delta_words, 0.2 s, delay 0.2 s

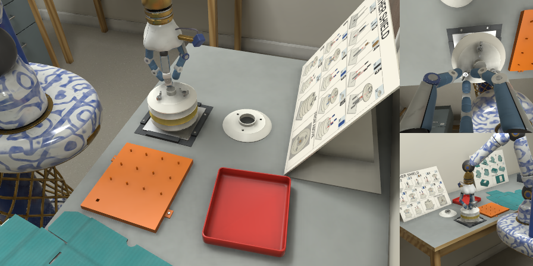R -104 504 727, 1 100 -1, -83 0 -56, 19, tips 0 -18 147, 15 9 146, -16 9 146. Base. Camera 614, -4 69 72, 100 6 0

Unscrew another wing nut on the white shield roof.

R left 1 down 4 tipaway 0 close 11t500510500i500500501m507496500 B500500500
